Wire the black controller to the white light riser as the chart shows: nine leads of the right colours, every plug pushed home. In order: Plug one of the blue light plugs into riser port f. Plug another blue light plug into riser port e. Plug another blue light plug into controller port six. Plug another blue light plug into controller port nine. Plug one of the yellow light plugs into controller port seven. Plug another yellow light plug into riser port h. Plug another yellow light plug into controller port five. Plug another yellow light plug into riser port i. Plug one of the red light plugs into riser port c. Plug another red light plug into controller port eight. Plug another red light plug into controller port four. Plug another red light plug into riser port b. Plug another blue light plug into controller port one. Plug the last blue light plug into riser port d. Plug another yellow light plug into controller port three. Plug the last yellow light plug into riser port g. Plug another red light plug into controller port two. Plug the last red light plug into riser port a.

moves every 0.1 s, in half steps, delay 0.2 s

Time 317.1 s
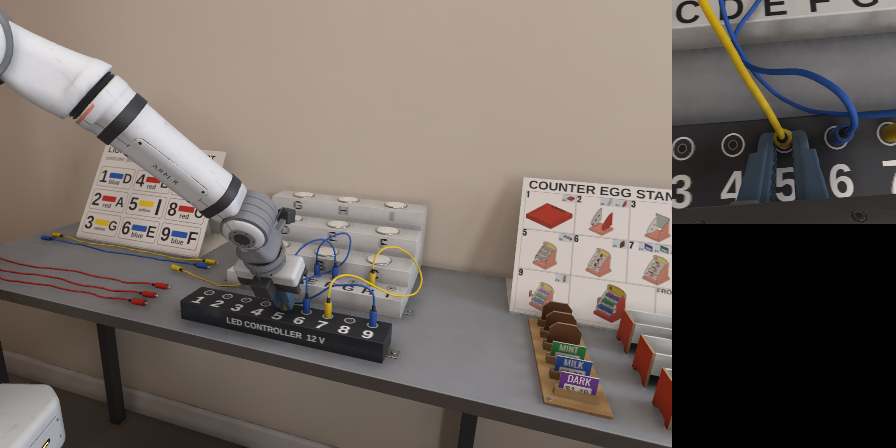C516 R479595431517585550595500468012e402489370

R500498500
hold
hold
hold
R500500500
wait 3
R500500500500500500513
hold
hold
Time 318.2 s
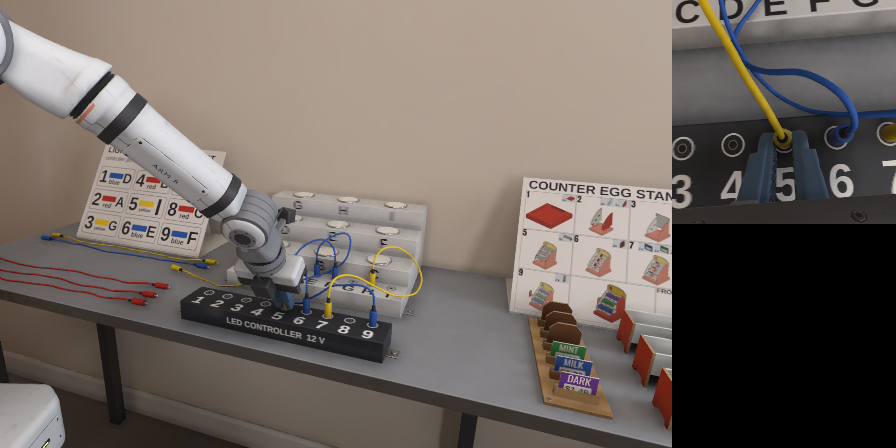C516 R479595431517585550595500468012e402489370

hold
R499498497
R497490492
R494480484
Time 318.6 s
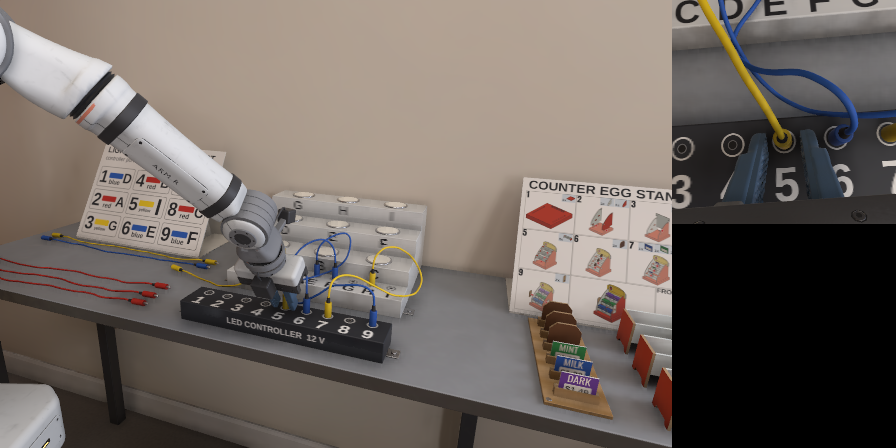C516 R479594431517585550595500468025e402489370

R493462477
R493440477
R495418482
R495404491501502503500
